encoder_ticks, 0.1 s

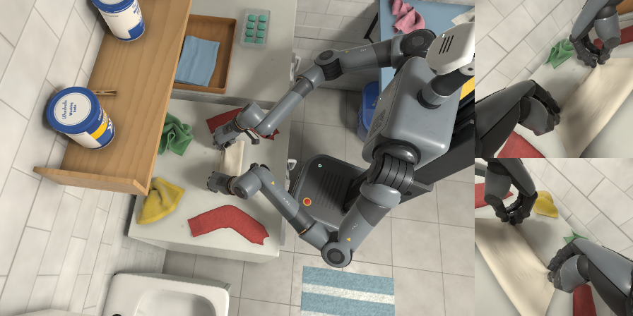R joints 60 4 -67 68 32 -58 44, 596 203 884, 0 1 -100, 82 57 0, 0, tips 18 44 121, 25 60 125, 6 58 124, -13 54 121. L joints 0 49 -9 114 33 -65 26, 546 359 886, 1 1 -100, -100 0 -1, 0, tips 18 -43 121, 25 -59 124, 6 -58 124, -13 -56 121. Torso joints 678. Base. Camera 362 627 2095, 13 -31 -94, -92 -39 0
2732,2091,1291,2824,2412,1386,2546,0,18,44,121,25,60,125,6,58,124,-13,54,121,2047,2609,1940,3347,2421,1312,2349,0,18,-43,121,25,-59,124,6,-58,124,-13,-56,121,678,0,0,2048

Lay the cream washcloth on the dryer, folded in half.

2732,2091,1291,2824,2412,1386,2545,1,17,37,123,25,59,124,6,59,124,-14,60,121,2047,2609,1940,3347,2421,1312,2349,12,16,-31,124,25,-61,125,6,-61,124,-14,-60,121,678,0,0,2048
